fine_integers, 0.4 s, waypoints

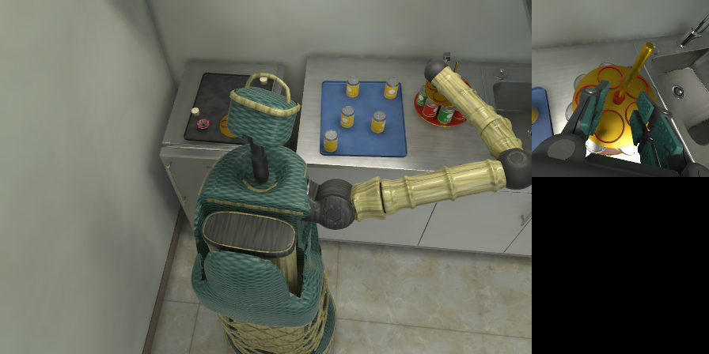R 752 -576 195, 60 -32 -73, -47 -88 0, 42. Base. Camera -691 -262 1602, 52 18 -83, 21 -98 -8
75174,-57611,19466,26892,-6722,10581,4160,0,0,0

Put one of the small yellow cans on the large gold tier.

74697,-51446,20576,27758,-7004,8599,7161,6,2,3
